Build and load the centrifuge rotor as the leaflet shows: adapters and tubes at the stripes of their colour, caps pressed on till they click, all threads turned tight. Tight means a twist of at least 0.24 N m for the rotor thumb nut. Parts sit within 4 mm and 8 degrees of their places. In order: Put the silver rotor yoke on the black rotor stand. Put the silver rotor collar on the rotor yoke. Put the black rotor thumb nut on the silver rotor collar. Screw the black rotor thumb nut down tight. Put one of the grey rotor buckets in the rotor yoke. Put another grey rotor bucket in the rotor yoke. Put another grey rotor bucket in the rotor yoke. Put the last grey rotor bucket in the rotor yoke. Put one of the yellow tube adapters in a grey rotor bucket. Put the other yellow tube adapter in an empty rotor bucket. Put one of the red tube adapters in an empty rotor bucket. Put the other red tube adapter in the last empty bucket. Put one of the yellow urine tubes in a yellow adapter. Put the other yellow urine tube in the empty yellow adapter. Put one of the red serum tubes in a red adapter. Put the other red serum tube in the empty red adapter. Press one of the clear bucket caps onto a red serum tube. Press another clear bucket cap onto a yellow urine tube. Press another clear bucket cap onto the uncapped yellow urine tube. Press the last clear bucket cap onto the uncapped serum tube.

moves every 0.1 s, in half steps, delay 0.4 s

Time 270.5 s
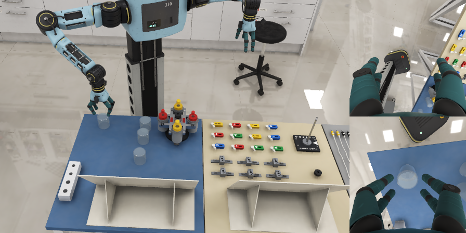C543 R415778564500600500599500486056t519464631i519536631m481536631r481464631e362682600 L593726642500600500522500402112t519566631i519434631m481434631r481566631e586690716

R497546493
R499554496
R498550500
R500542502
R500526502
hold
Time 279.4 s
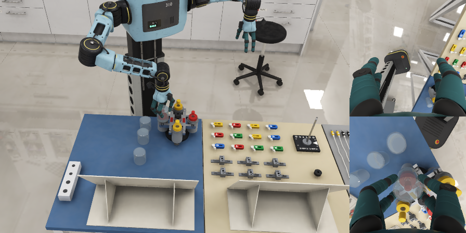C543 R490765551501600500562499579039t519473630i519528631m481527631r481473631e416687553 L593726642500600500522500402112t519566631i519434631m481434631r481566631e586691716

R498502502
R498506502
hold
R498504502
R498502502
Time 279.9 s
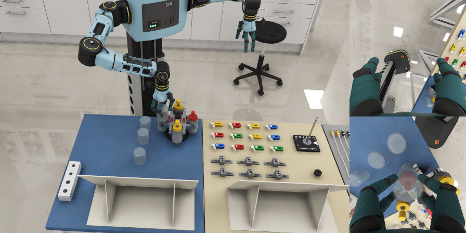C543 R490764551501600500562499579039t519473630i519528631m481527631r481473631e416687553 L593726642500600500522500402112t519566631i519434631m481434631r481566631e586690716

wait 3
Rt500517495i500473490m500473490r500526490
Rt500506499i500491498m500491498r500509498
Rt500499500i500501500m500501500r500499500
Rt500497500i500503500m500503500r500497500
Rt500495500i500505500m500505500r500495500
Rt499494500i500505500m500505500r500494500
Rt499494501m500506500r500494500
Rt499498500m500503500r500497500
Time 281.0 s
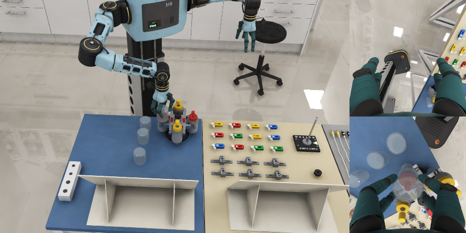C543 R490765552501600500561499579043t519471630i519530631m481530631r481471631e416687553 L593726642500600500522500402112t519566631i519434631m481434631r481566631e586690716

Rt500500501m500501500
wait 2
R498478502t500499500i500502500m500501500r500499500
R496454499500502498500
R488428486500508500500
R478418466500516500500t500499500e471460503
